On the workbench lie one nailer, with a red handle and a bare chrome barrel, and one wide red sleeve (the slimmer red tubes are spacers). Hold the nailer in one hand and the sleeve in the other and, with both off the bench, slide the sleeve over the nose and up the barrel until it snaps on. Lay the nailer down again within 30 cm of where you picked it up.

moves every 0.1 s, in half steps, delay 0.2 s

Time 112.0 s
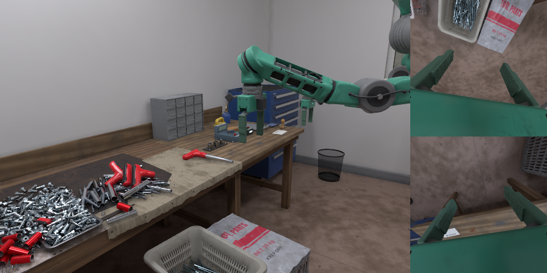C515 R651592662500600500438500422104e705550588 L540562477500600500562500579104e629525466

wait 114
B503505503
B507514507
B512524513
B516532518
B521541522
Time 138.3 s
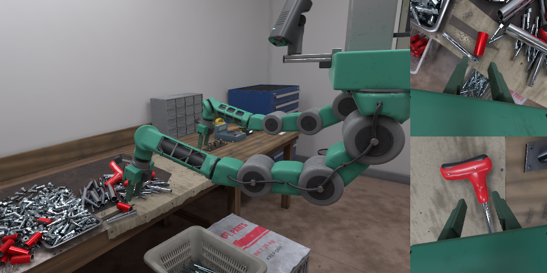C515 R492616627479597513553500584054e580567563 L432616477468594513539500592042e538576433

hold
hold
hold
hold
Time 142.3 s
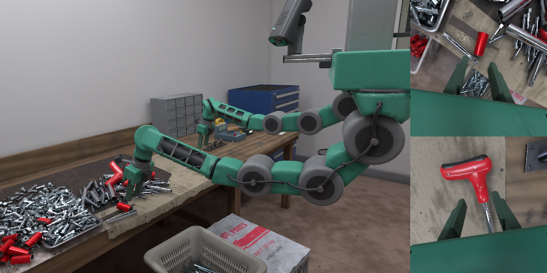C515 R492616627479597513553500584054e580567563 L432616477468594513539500592042e538576433

R502514501 L489514504
R505532503 L478528509
R506552505500502500500 L469546514
R504558506 L466554514
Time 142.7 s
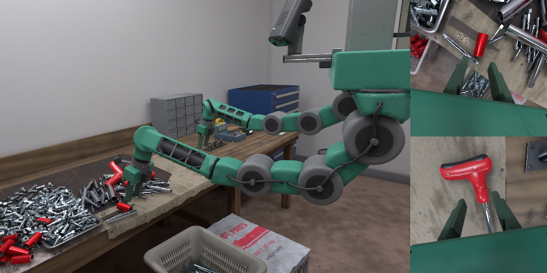C515 R493617627479597513553500585054e580567563 L431618478468594513539500592042e537576433

R499554506 L471554513501500498500
R495546506 L479546510
R494530504 L487532505
R496520503 L492522503
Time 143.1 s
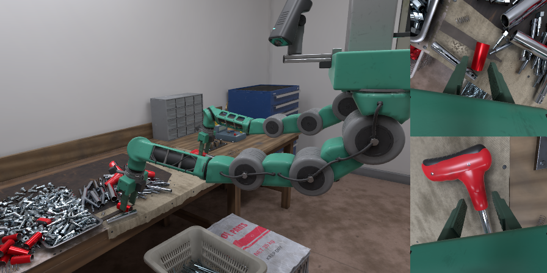C515 R493628628480597513554500584054e581570563 L425628481469594513539500592042e532572435

hold
R500504500 L500504500
hold
R500500500500500500460 L500500500499502502460
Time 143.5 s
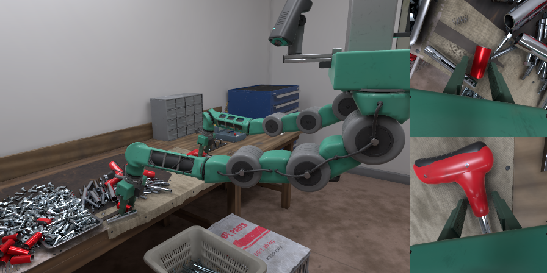C515 R492632629480597513554500584054e581569563 L423632481469594514539499592042e530570436

R500500500500500500460 L500500500500502500460
R500500500500500500460 L500500500500500500460
L500500500
L500500500500500500464
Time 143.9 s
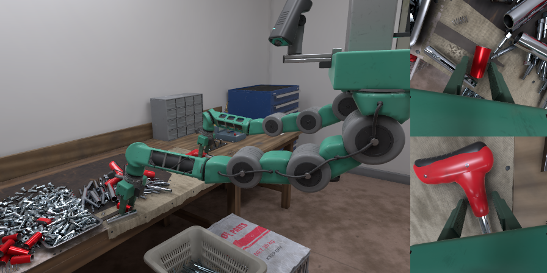C515 R492632629479597513554500584054e581569563 L423632481469594514539500592039e531570436

R500500500500500500460
R500500500500500500460
R500500500500500500465
hold
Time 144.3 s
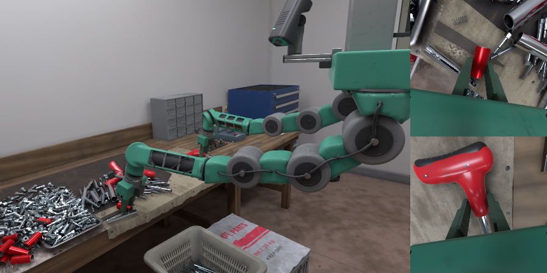C515 R492632629479597513554500584034e581569563 L423631481469594514539500592027e530570436

hold
hold
hold
hold
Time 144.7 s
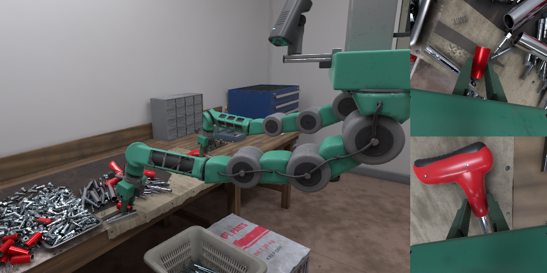C515 R492632629479597513554500584034e581569563 L423631481469594514539500592026e530570436

hold
hold
hold
hold
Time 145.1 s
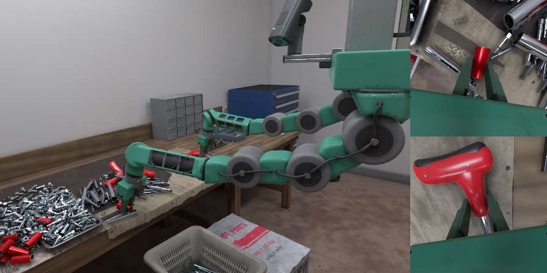C515 R492632629479597513554500584034e581569563 L423631481469594514539500592026e530570436

R500494500 L500492500
R500486500 L500480500
R499470502 L500462500499500502500
R495456502 L503450499498502504500
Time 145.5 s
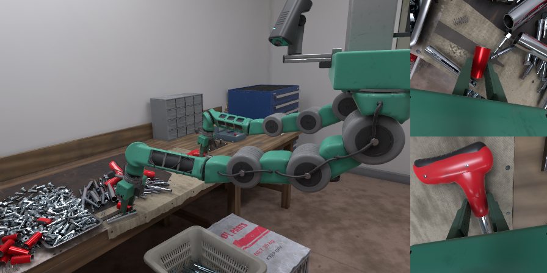C515 R493632629480597513554500584034e581569563 L423631481469594514539500592026e530570436

R496446496500502500500 L509442500494506508500
R496442485500506500500 L517442497488510514500
R494444466500512500500 L525452495485514522500
R493452450500516500500 L531458491480516526500
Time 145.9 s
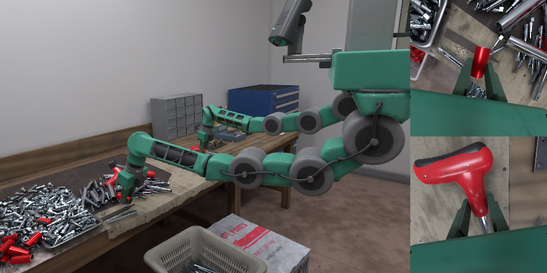C515 R492624628480597513555500584034e581568563 L424621481465593512542504591026e532571436

R490456435500520500500 L536460491480518528500
R488458429498524499500 L536458491479518530500
R484460425498526499500 L534462490479520530500
R484464423498526499500 L535466493477520529500
